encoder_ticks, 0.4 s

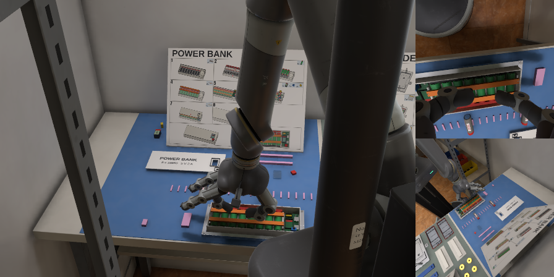R joints -11 27 0 139 8 6 -56, 440 80 65, 15 5 -99, 56 82 12, 30, tips 0 -28 157, 30 125 157, 0 26 160, -30 125 157. Torso joints 819. Base. Camera -339 365 860, 79 -22 -57, -31 -95 -5
1920,2353,2048,3629,2144,2118,1416,30,0,-28,157,30,125,157,0,26,160,-30,125,157,819,0,0,2048

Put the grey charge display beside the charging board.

1918,2354,2047,3629,2144,2117,1417,30,0,-28,157,30,125,157,0,26,160,-30,124,157,819,12,0,1998
